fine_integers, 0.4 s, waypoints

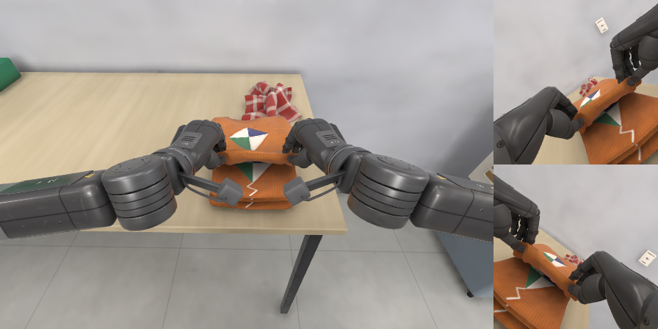R 530 -90 121, 50 21 -84, 82 19 53, 1, tips 16 36 125, 23 53 126, 1 51 127, -12 47 122, -28 49 109. L 528 54 119, 50 -20 -85, -83 18 -53, 0, tips 18 -39 124, 16 -57 126, 2 -52 126, -12 -47 122, -27 -49 109. Base. Head 0 35. Camera 169 0 456, 70 0 -71, 0 -100 0
52975,-8953,12109,16993,21946,7094,53,1555,3648,12459,2296,5321,12647,121,5080,12722,-1231,4715,12162,-2795,4871,10911,52825,5354,11854,-17123,21852,-6936,0,1787,-3945,12364,1587,-5689,12613,224,-5177,12575,-1247,-4683,12159,-2740,-4864,10950,0,0,0,16,6179

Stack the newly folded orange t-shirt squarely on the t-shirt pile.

50840,-8953,10274,16938,21751,7181,0,1895,6894,10962,1857,3164,11640,539,3803,12005,-1205,4705,12109,-2788,4868,10911,50686,5369,9923,-17063,21659,-7207,0,1891,-6820,10969,1967,-3659,11803,464,-4257,12060,-1299,-4644,12182,-2726,-4904,10949,25,9,2,16,6175
